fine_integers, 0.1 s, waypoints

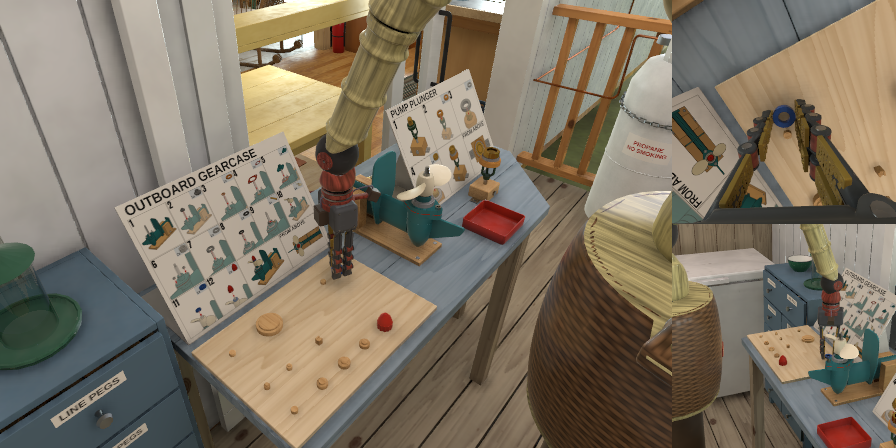R 598 195 52, 0 0 -100, -99 16 0, 28. Base. Camera -74 652 764, 67 -45 -60, -56 -83 0
59751,19469,5204,20287,-23946,36,2801,0,0,0

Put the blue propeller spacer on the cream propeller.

59506,17177,13991,20400,-23825,47,2425,57,31,0
